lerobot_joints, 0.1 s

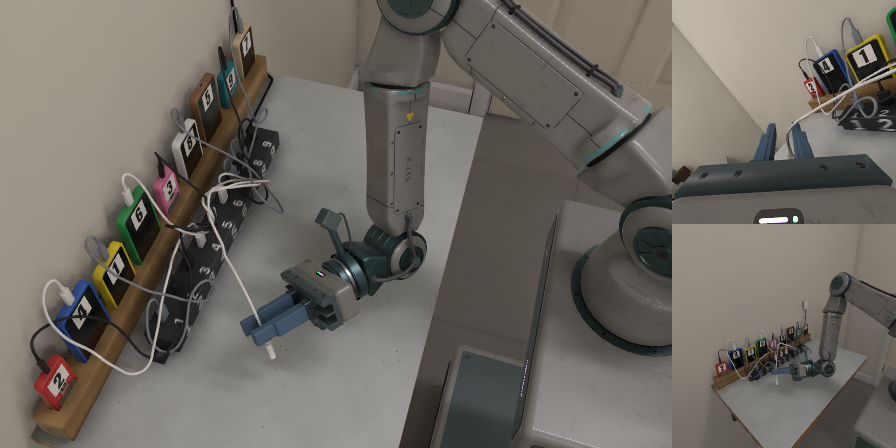R joints 26 66 24 131 115 79 -172, 505 178 103, 59 81 5, 71 -49 -50, 22. Torso joints 523. Base. Camera 281 528 891, 18 -55 -81, -95 -31 -1
{"j1.pos": 25.7, "j2.pos": 66.4, "j3.pos": 24.2, "j4.pos": 131.1, "j5.pos": 115.4, "j6.pos": 78.6, "j7.pos": -172.5, "grip.pos": 20, "t1.pos": 523.1, "forward.pos": 0.0, "left.pos": 0.0, "turn_left.pos": 0.0}

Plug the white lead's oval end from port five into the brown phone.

{"j1.pos": 22.4, "j2.pos": 65.5, "j3.pos": 21.1, "j4.pos": 131.1, "j5.pos": 116.6, "j6.pos": 81.4, "j7.pos": -172.7, "grip.pos": 20, "t1.pos": 526.4, "forward.pos": -0.1, "left.pos": 0.0, "turn_left.pos": 0.0}
